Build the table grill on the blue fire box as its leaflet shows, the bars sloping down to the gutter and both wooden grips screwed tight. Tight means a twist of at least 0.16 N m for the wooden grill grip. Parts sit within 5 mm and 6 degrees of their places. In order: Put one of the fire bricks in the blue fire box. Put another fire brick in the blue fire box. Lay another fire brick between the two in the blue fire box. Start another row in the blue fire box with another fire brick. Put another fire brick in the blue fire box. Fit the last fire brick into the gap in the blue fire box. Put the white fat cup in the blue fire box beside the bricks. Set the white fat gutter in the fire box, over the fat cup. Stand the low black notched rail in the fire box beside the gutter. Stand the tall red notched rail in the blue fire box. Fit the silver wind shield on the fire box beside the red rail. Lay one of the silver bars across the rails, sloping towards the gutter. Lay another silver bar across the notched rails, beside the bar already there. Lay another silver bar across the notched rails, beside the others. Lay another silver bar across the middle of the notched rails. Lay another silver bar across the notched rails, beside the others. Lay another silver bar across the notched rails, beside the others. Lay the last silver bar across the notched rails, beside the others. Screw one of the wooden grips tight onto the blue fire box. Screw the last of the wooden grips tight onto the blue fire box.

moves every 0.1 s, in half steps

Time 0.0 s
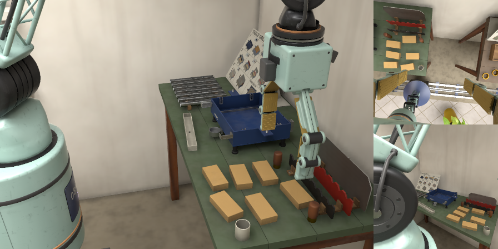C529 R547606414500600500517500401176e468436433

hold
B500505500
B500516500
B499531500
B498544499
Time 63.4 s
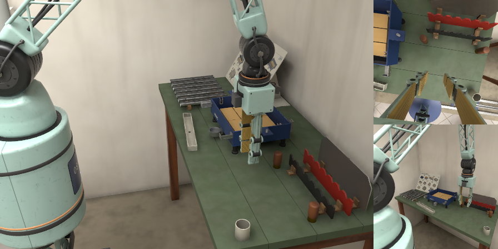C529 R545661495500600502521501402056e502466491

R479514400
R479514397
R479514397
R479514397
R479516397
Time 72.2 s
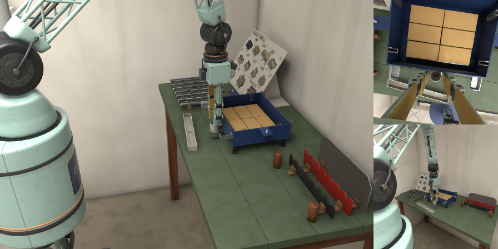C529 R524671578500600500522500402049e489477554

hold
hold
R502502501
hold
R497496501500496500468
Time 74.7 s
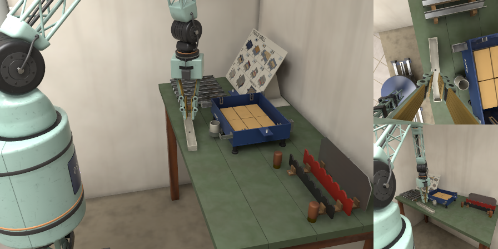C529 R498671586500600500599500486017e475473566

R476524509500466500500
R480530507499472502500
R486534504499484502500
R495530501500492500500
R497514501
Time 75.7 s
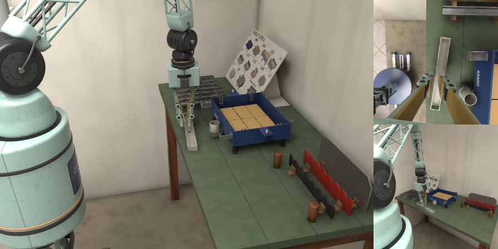C529 R494681588500600500600500508017e477480572

R500534500
R500528500
R500526500
R500524500
R500512500
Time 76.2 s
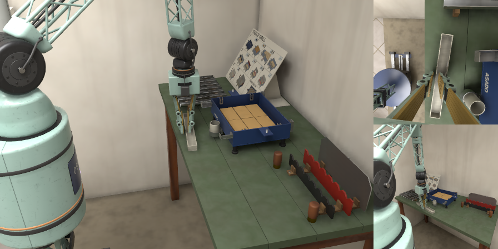C529 R494688588500600499600500508017e480487576

hold
R500500500
hold
R500500500500500500483
hold
hold
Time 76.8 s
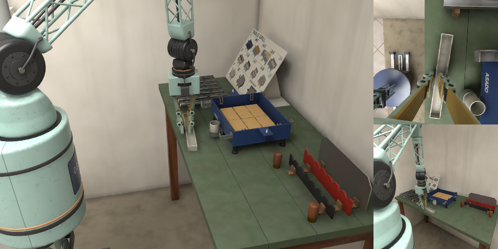C529 R494688588500600500600500508016e481487576

hold
hold
hold
R500496500
R500480500
R500456500
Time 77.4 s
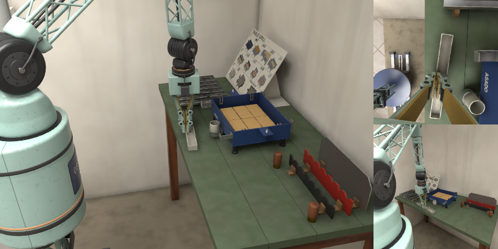C529 R494687588500600500600500508001e480486575

R503430499
R506414497
R517406491499498502500
R530408488499494502500
R556426479499490502500
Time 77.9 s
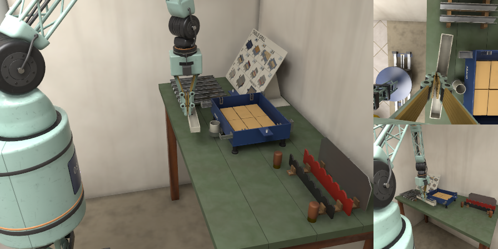C529 R497665586501600500600499510001e471467563

R579448467499488502500
R593482464500488500500
R588508463500488500500
R563526474499490497500
R536530486499494495500
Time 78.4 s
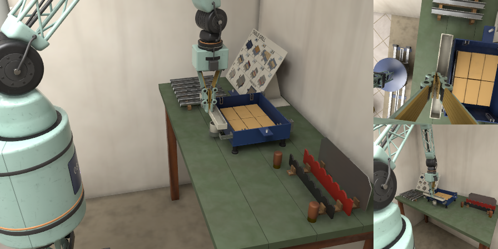C529 R518661578497600501598503521001e482468551

R513520494
hold
hold
hold
hold
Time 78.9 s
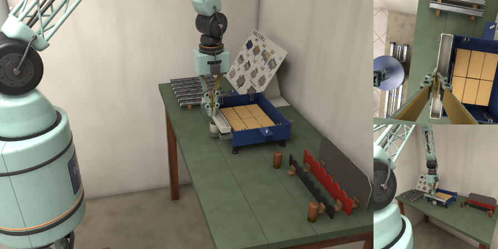C529 R520663577500600500598500522001e483469552

R502504501
R502508501
R502510501
R500510500
R500510500
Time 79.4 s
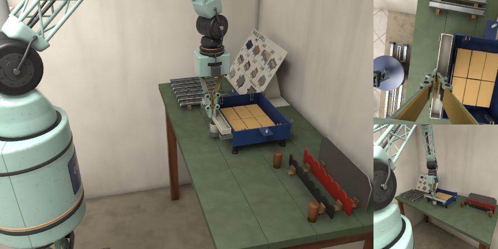C529 R520665577500600500598500522001e484471553

R500512500
R500510500
R500510500
R500506500
R500504500
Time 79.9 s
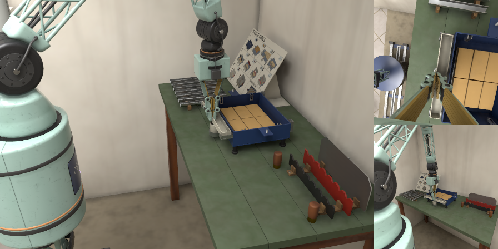C529 R520668577500600500598500522001e486473554

hold
hold
hold
hold
R500502500
hold
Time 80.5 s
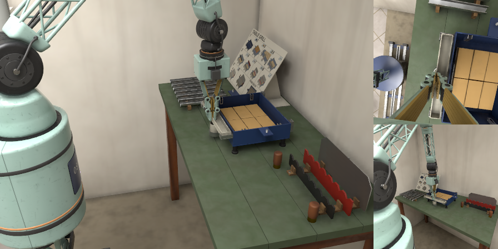C529 R520668577500600500598500522001e486473554

hold
R501504498500500500511
hold
hold
R500502500
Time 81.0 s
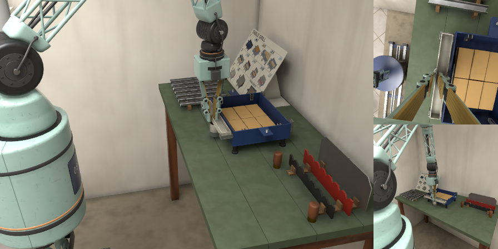C529 R520669577500600500598500522017e486474554

R500496500
R502478501
R506460494
R523452472
R544460447
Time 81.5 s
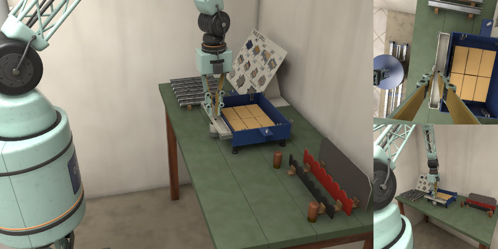C529 R524661573501600500598499522017e484469549

R560472428
R566484418
R571494417
R571498417
R571502417498502499500
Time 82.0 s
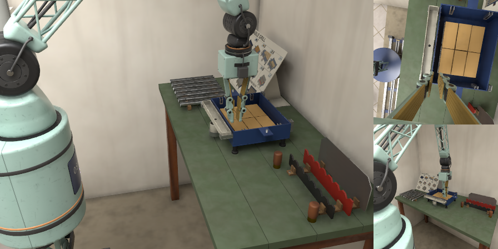C529 R540657554499600501598500522017e492467531

R570504416
R571504414
R570504416
R571504417
R571504417
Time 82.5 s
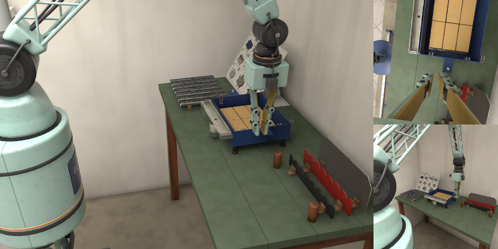C529 R559658531499600501598501521017e503472514

R570504416
R570504416498502496500
R571504417
R571510417
R571516417
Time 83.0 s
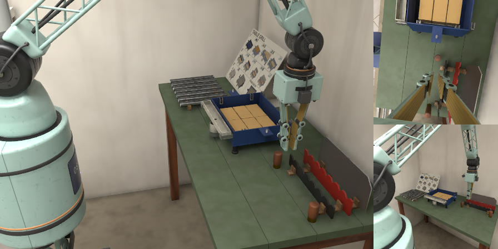C529 R581660505499600501598501520017e512479498

R568522419
R561534427
R551544440
R533548463
R514542483
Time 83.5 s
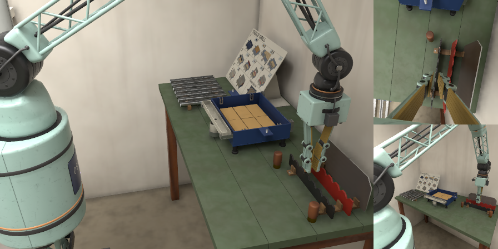C529 R594670490498600501598501520017e521492487

R504522498
hold
hold
hold
hold
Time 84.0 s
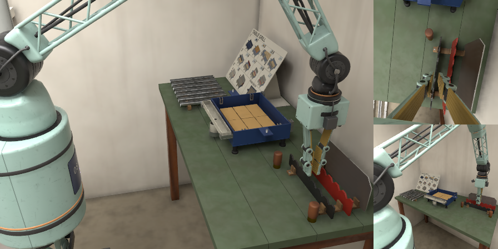C529 R594671490500600500598500520017e522493487

hold
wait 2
R500512500500502500500
R500526500
R500532500
R500526500
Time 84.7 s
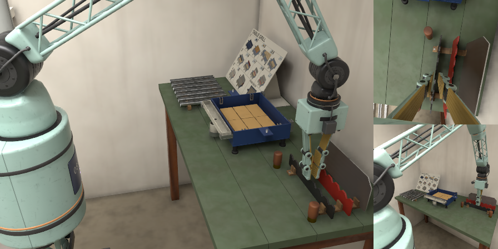C529 R594675490500600500598500519017e524496487

R500524500
R500526500
R500524500
R500520500
R500512500
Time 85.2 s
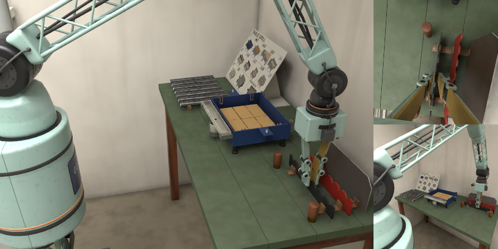C529 R594682490500600500598500519017e526501487

hold
hold
hold
R500502500500500500483
hold
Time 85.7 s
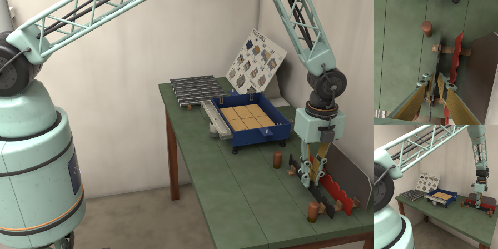C529 R594683490500600500598500519016e527501487

R500500500
hold
hold
hold
R500496500
R500480500
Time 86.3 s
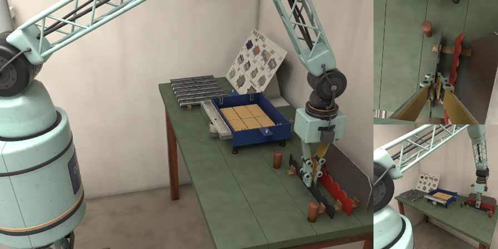C529 R594683490500600500598500519004e527501487

R500458500
R498434503
R497420510
R488416521
R481420533
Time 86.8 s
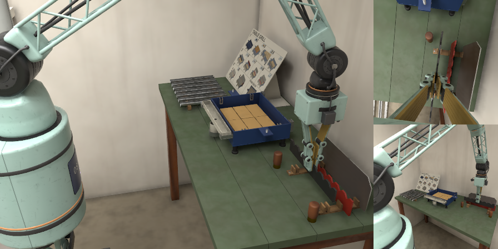C529 R593668491501600500598499519004e519488488

R471428550
R462438566
R454454580
R452468588501498503500
R451482589
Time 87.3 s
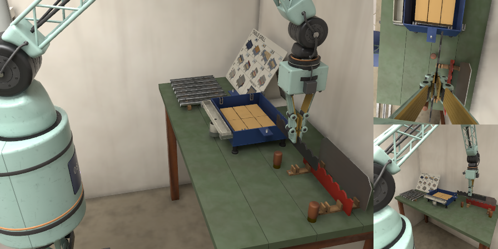C529 R582652510502600499598499520004e508475500

R447490592
R447494592
R447496592
R448498590501498503500
R448500590
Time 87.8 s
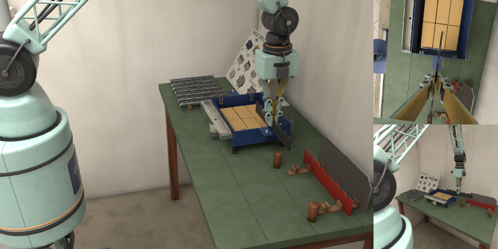C529 R568651535501600499598499520004e501470517

R447498592
R447496592
R450496591503498502500
R448498590
R448502590
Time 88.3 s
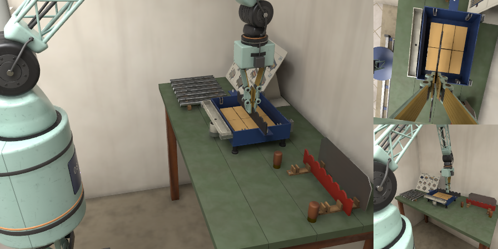C529 R554651560501600499598500521004e493468533

R448502590
R450506587
R455510578503498502500
R469518554506498501500
R483520529508500502500
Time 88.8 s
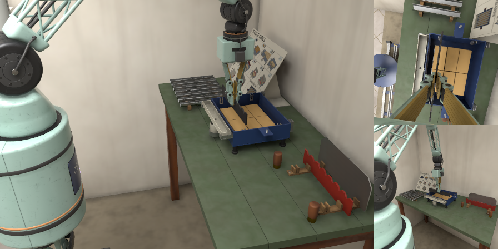C529 R541654581501600500598500522004e487470547

R496512511
hold
R501498498
hold
hold
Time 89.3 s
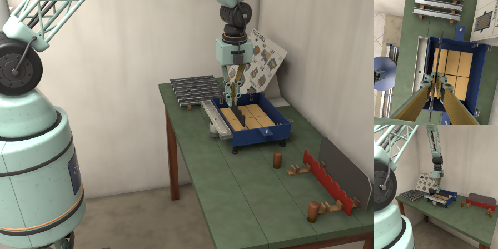C529 R540656583499600503598500522004e488471547

hold
R500500500
R500504500
R500506500
R500508500
R499506497
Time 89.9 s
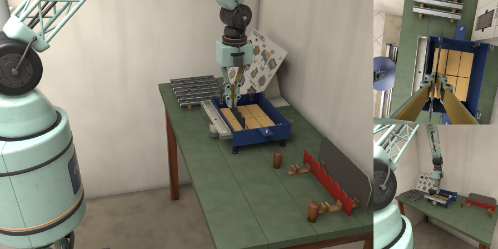C529 R540658583499600502598500522004e489472548

R501504494
R501502494
R500504496
R500506500498500499500
R499508502496500500500
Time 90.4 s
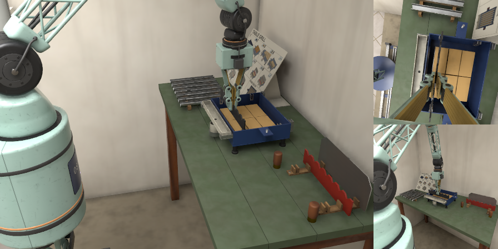C529 R541660582500600502598500522004e490474548

R499508502496500500500
R501508503497500498500
R499508502
R499510502
R500508500
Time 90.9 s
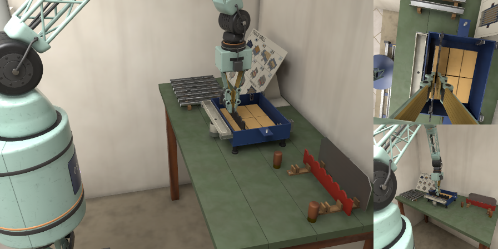C529 R540663582500600500598500522004e490476551

R500506500
R500504500
hold
R500498500
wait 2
R500500500500500500511
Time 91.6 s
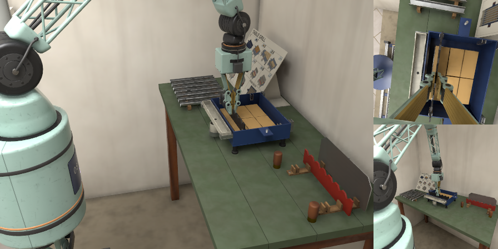C529 R540664582500600500598500522004e491477551

hold
hold
hold
R500490500
R500470500
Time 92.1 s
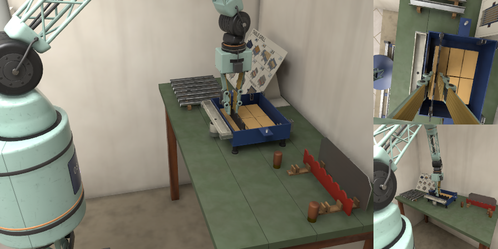C529 R541664582500600500598500522017e491477551

R506454490
R518448473
R537458452
R552476431
R562496416
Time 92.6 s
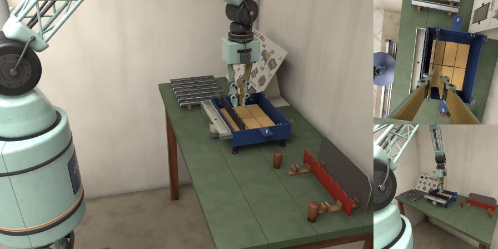C529 R548652573501600500598499522017e490470541

R564506413
R563508414500502500500
R563512414
R563514414
R564514414
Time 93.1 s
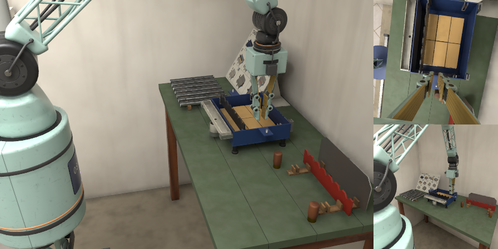C529 R563655551499600501598501521017e501474525

R563512414
R564514414
R564516414497502498500
R564514413
R563514414
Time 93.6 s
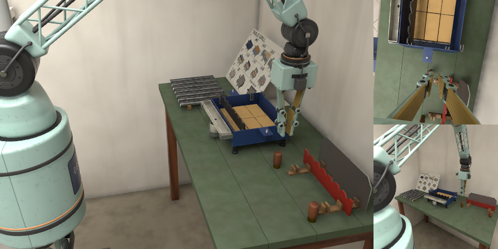C529 R583658526499600501598501521017e512482509

R563514414
R563516414
R563518414
R561520418498502496500
R558522423
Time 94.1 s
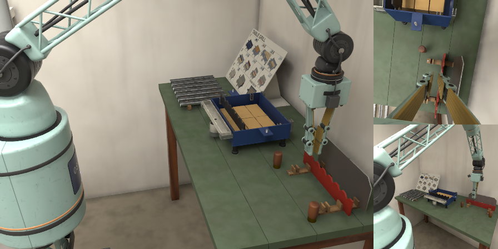C529 R600663502498600501598502520017e521492494

R548524438
R531528458
R516522480
hold
R500500500
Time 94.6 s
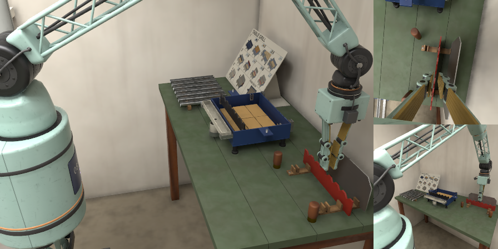C529 R607668492499600500598501520017e526499488

hold
hold
R499514502
R499528502
R501536503
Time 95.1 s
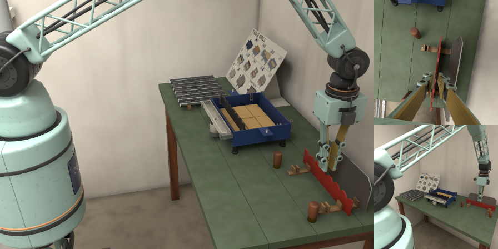C529 R607671492500600500598500520017e526501489

R500530500
R500526500
R500526500
R500524500
R500522500
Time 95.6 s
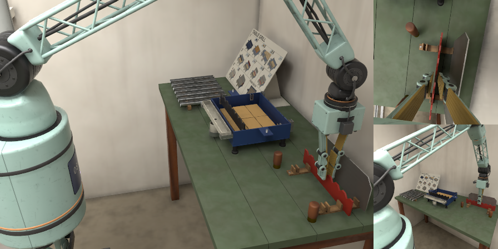C529 R607679493500600500598500520017e529506489

R500514500
hold
hold
hold
hold
R498500499500500500483
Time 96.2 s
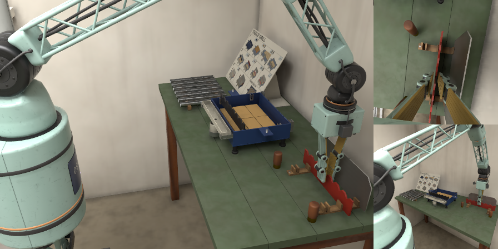C529 R607680493500600500598500520017e529507489

hold
R500500500
hold
hold
hold
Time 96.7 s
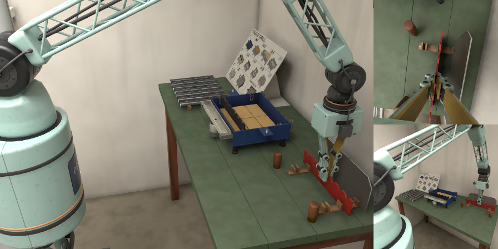C529 R607680493500600500598500520004e529507489

R500490500
R500470500
R501442503
R498422508
R493410519
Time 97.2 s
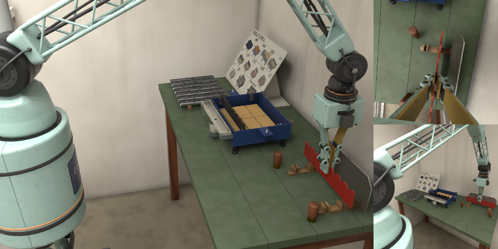C529 R607673493501600500598500520004e526499489

R487410534
R482418554
R478434575
R470450591
R465466600
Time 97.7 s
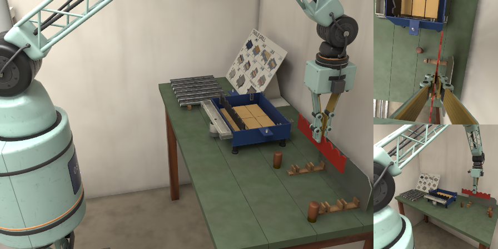C529 R601651509501600499598500519004e516485499

R466480603502498501500
R465488604
R465494604
R467496605502498501500
R467496605
